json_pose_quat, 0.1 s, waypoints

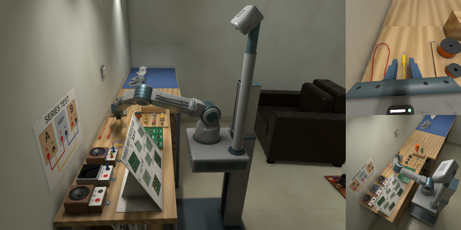R 639 -378 49, 11 -80 -59, -99 -14 1, 28. Base. Camera 319 1203 779, -4 -91 -42, -100 4 1
{"arm": {"position": [0.639, -0.378, 0.049], "rotation": [0.300, 0.676, -0.583, 0.337], "gripper": 0.028}, "base": [0.000, 0.000, 0.000]}

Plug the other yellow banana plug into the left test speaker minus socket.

{"arm": {"position": [0.639, -0.382, 0.046], "rotation": [0.300, 0.675, -0.587, 0.333]}}
